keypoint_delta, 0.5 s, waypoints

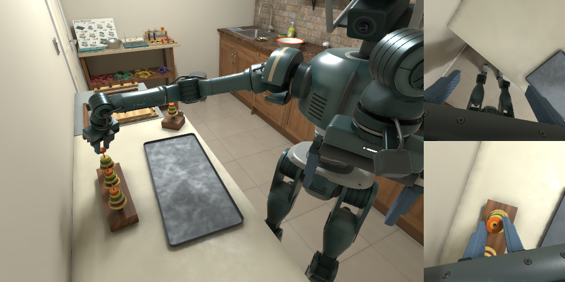R -402 525 704, -32 93 21, 54 0 84, 27. L 211 286 257, 0 100 0, -80 0 60, 110. Base. Camera 690, 0 57 82, 100 0 0

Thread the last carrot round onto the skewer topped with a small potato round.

R501527500492501490506501511 L500500500
